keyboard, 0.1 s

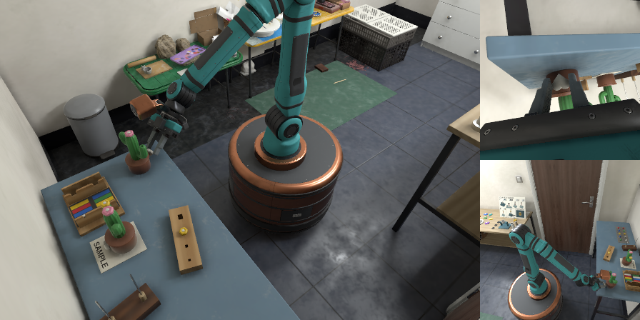R -310 805 817, -45 58 -68, 84 1 -54, 29. Base. Camera 836, 0 72 69, 100 0 0

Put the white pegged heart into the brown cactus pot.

> a1 s1 x28
